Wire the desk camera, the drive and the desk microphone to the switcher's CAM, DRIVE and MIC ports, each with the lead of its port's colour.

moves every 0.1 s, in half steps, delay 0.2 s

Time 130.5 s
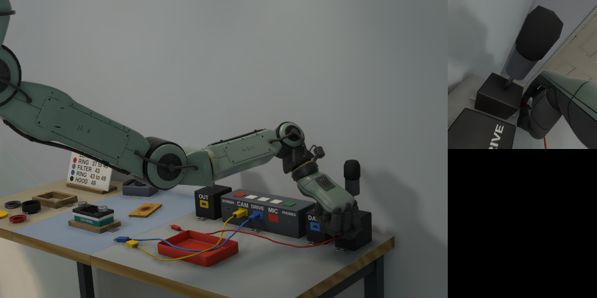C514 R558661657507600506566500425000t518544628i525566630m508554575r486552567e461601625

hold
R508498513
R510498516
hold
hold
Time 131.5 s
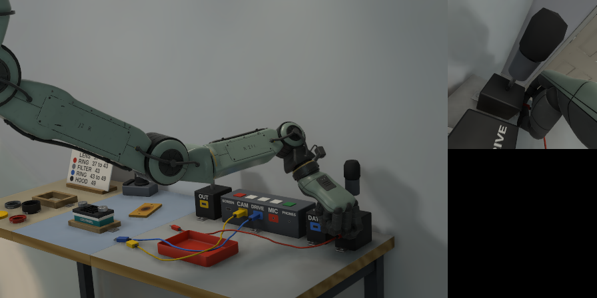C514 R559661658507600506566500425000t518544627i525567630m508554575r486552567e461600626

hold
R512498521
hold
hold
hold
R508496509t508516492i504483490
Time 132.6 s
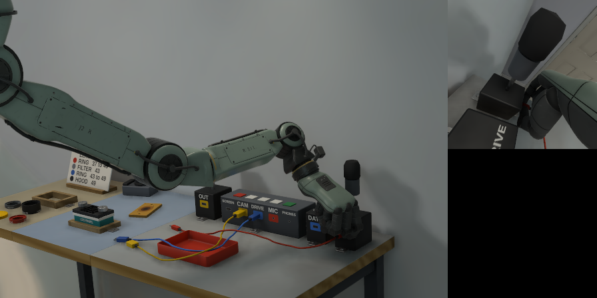C514 R559661657507600507566500425000t518544628i525566630m508554575r486552567e460602625

hold
Ri502488493
hold
R500500500500500500500
hold
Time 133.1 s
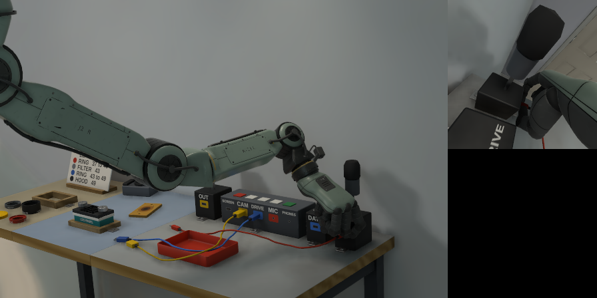C514 R558661657507600506566500425000t520543628i529566631m508554575r486552567e460602625

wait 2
Rt503510495
R500498500t501504498i499496498
R501496503t500499500i500500501
R501496503i500501500
R501498503
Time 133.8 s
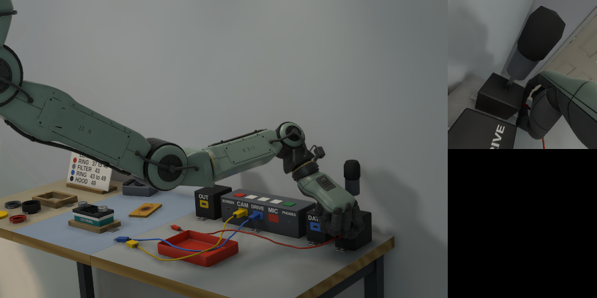C514 R558661657507600506566500425000t519542628i527567631m508554575r486552567e460602625

R501500503500498500500t501500500i501501499
Rt501498499i501502499
Rt501494500i500507499m500499503r500499502
Rt502494501i497507500m500499507r500497507
Rt502497501i496505500r500497508
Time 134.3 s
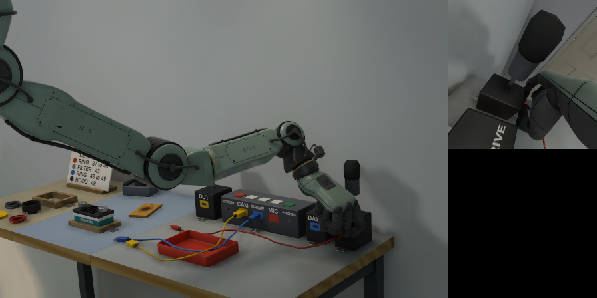C514 R559661657507600506567500425004t520539628i529570630m508554576r486552568e460601625

Rt502501500i497501500m500500507r500497508
Rt501502500i498500500m500500507r500499506
Rm500499506
Rm500499504
Rr500500501
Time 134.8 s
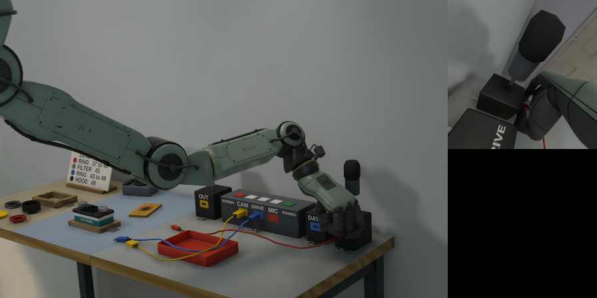C514 R559661657507600506567500425008t522537629i524575631m508553587r487548579e460601625

Rm500500501
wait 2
R499482497
R494464498t500498500i499502500
R482454505501494498500t500497500
R467454512503486497500
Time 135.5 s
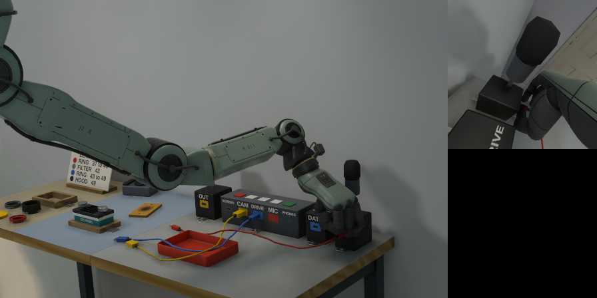C514 R558658657507600506567500425007t522538629i524575631m508552589r487548579e460602625

R451472522503480497500i500501500
R438492531506474495500
R430502536506468495500
R427504538508466496500
R425504537508466496500
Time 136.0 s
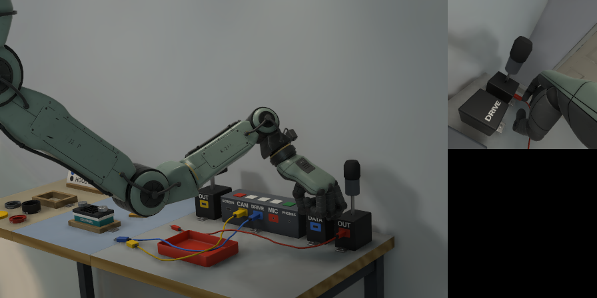C514 R544651664509599512581500441011t522535629i523577631m508552589r487548579e446618620

R425504539508466496500
R427504540509466499500
R427504538509466499500
R427504538509468499500
R427504538509468499500
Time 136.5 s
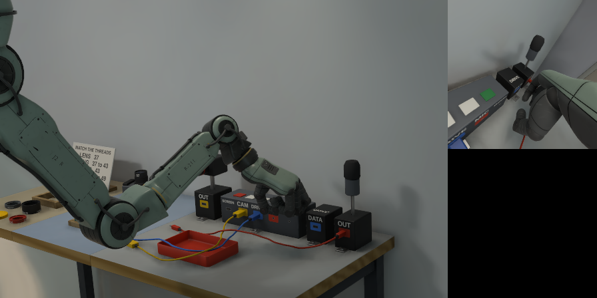C514 R523651675507597522596500471011t522535629i523577631m508552589r487548579e431631614

R427504538511466499500
R427506538510466501500
R429504538510466501500
R429504538510466501500
R429504538510466503500
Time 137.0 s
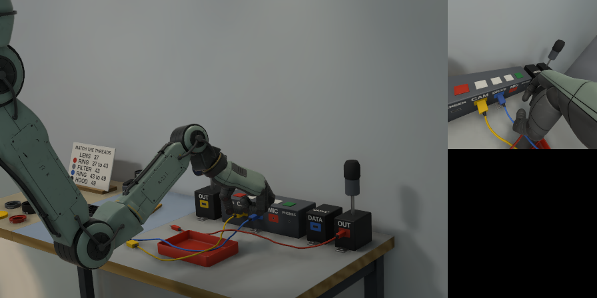C514 R502652686500595532600500502011t522535629i523577631m508552589r487548579e419637607

R429504538510466503500
R429504538510466503500
R429504538509466505500
R431504539509466505500
R428508540509466505500
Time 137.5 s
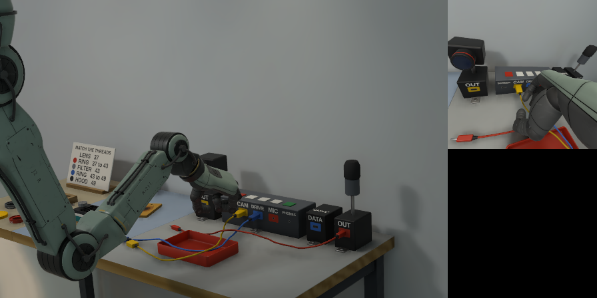C514 R482653697487592537594500534011t522535629i523577631m508552589r487548579e413640603

R435520538507472504500
R446538531505480504500
R462544521503488503500
R477538512
R490524505
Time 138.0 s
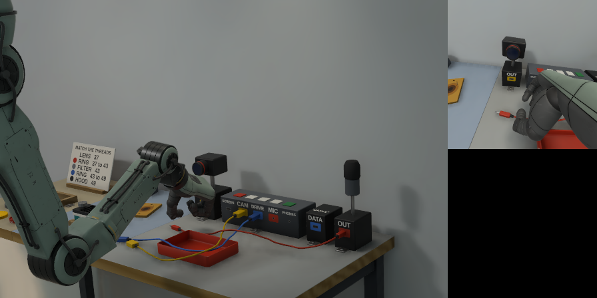C514 R465660706475590537584500555011t522535629i523577631m508552589r487548579e408642600

hold
hold
R499502502
R491508510
R484512518500502500500
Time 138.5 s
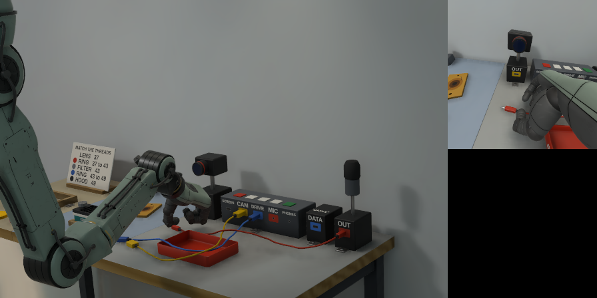C514 R464663707475589537584500555011t522535629i523577631m508552589r487548579e407642599

R484518518
R487524515502502501500
R492524506
R497518501
R500510500
